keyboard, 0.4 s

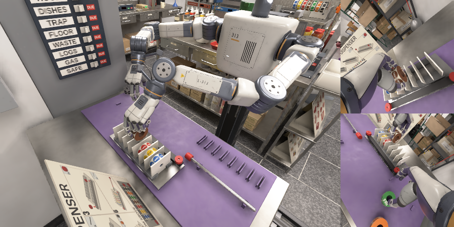R -120 448 660, 14 99 0, -30 4 -95, 72, tips 15 3 125, 24 90 125, 6 90 126, -10 40 66, -21 39 59. L -95 422 406, 0 100 1, 71 -1 70, 34, tips 15 -13 125, 15 -80 125, 6 -45 63, -10 -43 56, -22 -42 51. Base. Camera 568, 2 65 76, 100 -4 0

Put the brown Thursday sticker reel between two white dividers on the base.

R> a6 f39 w20 k1 q10 j6 L> s1 x15
